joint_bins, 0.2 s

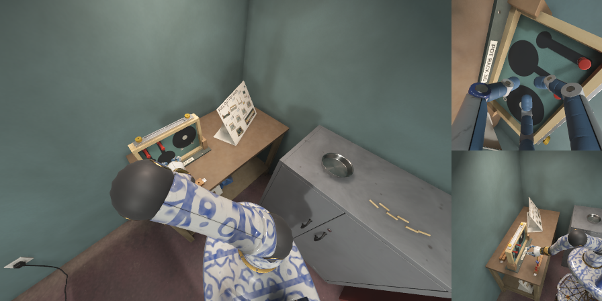R joints -74 44 -35 132 10 -43 28, 497 314 184, 78 36 -51, 49 15 86, 26, tips 0 -21 147, 18 10 147, -19 11 147. Torso joints 577. Base. Camera 14 134 835, 61 -14 -78, -22 -97 0

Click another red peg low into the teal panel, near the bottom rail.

141 109 140 119 109 190 133 48 128 128 128 128 128 128 128 128 128 128 128 128 128
